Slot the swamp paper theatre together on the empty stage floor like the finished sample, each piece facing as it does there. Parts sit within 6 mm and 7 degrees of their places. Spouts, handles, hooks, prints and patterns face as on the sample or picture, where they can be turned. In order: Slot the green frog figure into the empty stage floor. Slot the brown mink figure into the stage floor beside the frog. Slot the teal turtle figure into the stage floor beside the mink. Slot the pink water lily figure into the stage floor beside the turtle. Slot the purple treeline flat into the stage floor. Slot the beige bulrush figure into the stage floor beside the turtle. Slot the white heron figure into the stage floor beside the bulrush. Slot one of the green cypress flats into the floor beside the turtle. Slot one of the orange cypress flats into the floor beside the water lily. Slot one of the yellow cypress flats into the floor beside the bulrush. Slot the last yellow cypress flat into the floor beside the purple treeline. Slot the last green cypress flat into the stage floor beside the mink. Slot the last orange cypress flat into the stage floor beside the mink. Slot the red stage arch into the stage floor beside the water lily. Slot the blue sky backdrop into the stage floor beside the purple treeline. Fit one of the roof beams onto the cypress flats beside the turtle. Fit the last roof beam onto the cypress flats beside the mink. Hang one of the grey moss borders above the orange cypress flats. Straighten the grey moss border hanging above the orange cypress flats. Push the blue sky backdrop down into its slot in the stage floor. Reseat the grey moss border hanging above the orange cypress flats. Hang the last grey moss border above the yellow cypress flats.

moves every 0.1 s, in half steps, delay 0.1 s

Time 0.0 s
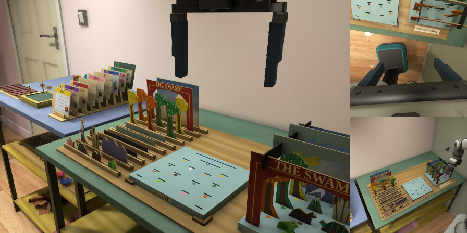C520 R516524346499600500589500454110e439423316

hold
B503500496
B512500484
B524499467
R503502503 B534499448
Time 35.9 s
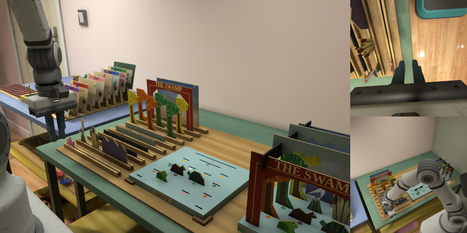C520 R416588441500600500433500426016e425455386

hold
hold
R505490515
R509482532
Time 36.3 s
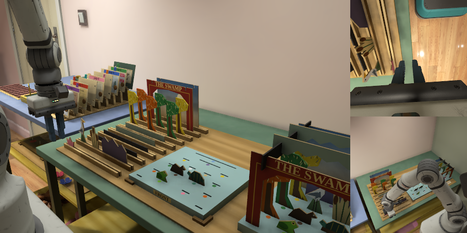C520 R416588441500600500433500426016e425455386

R513482552
R515492562
R513526552
R509556532
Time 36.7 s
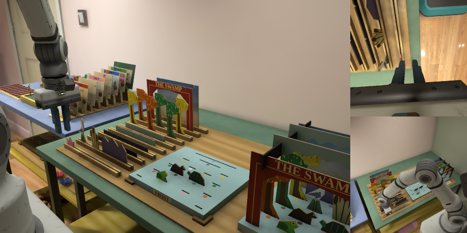C520 R419585450500600500433500426016e426457389

R502566513
R500550503
R501526499
R501510499
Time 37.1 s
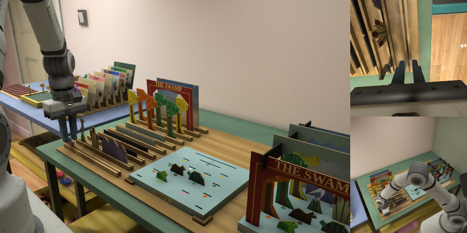C520 R420596455500600500433499426016e426464397

hold
R499500499500500500484
hold
hold
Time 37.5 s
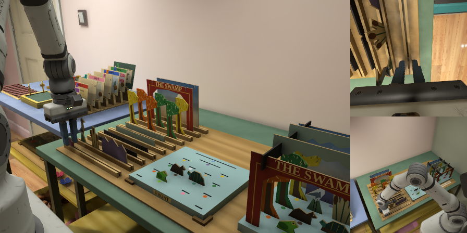C520 R420597454500600500433500426015e426464398

hold
hold
hold
R500482500
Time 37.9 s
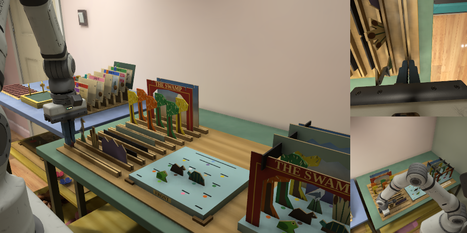C520 R420597454500600500433500426003e426464398

R501464499
R511444491
R526440480
R555454463
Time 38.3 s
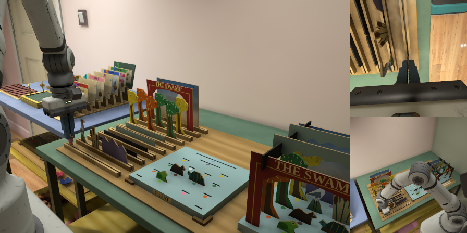C520 R420591454500600500433500426003e427461394

R579476445
R598494430
R606498423
R611500422
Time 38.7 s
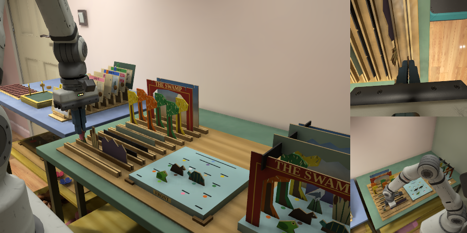C520 R434585444499600500433499426003e434454385

R611502422
R610502419
R610502419
R612500420
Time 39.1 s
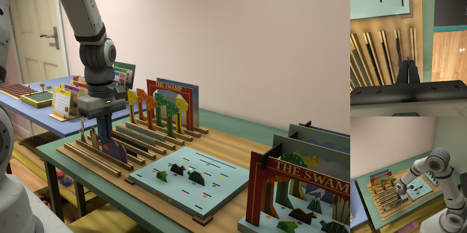C520 R456585428499600500433499426003e444449376

R612502420
R612500420
R612502420
R611502422500500497500
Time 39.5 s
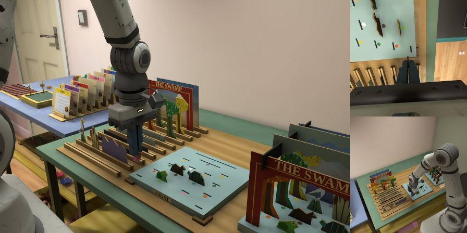C520 R478585411499600500433499426003e455447368

R608506422
R593510433
R575516446
R546522469
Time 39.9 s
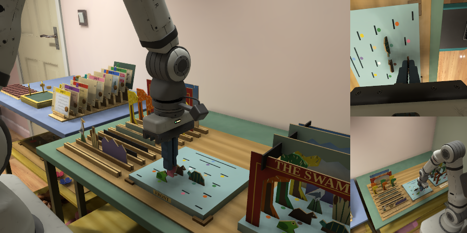C520 R498586396499600501433500426003e465447361

R523524486
R507518498
R503510500
hold
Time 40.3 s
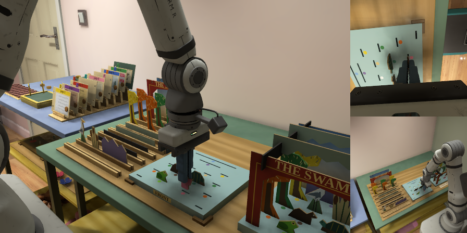C520 R504590392499600500433500426003e471450362

R500502500
hold
hold
hold
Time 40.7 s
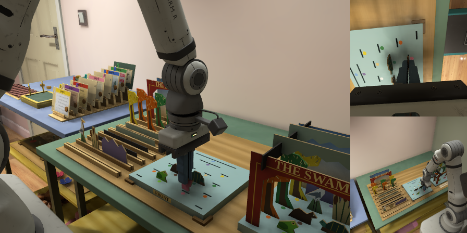C520 R505591392500600500433500426003e471450362

R500502500
R500504500
R500506500
R500508500
R500510500
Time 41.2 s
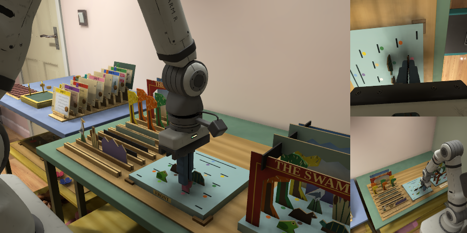C520 R505592392499600500433500426003e472451363

R500510500
R500510500
R499510499
R500510500
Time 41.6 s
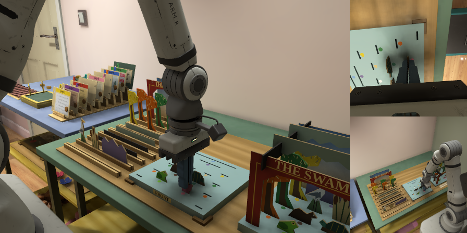C520 R505594392500600500433500426003e473452364

R500510500
R500508500
hold
hold
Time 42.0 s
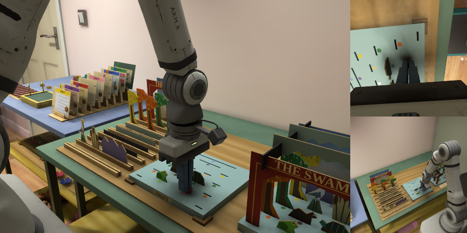C520 R505596392500600500433500426003e474453365

R500500500500500500513
hold
hold
hold
hold
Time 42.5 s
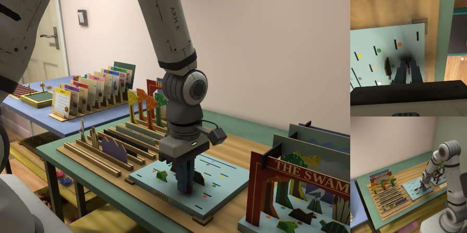C520 R504596392500600500433500426014e474453365

hold
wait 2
R500482500
R497462500
R489434506
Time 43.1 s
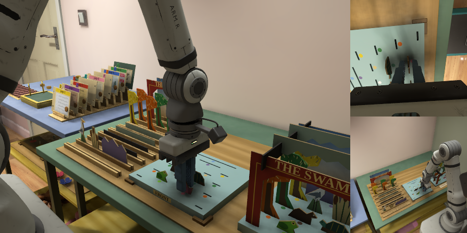C520 R505594392499600500433500426016e474452365

R475422513
R448434531
R418460547
R393486562
